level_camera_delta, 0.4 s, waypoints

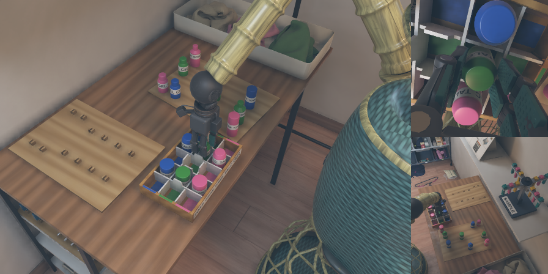R 22 843 738, 0 100 0, 52 0 85, 40. Camera 1726, 2 74 67, 100 -3 0

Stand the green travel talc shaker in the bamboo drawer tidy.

R501502500500500500510
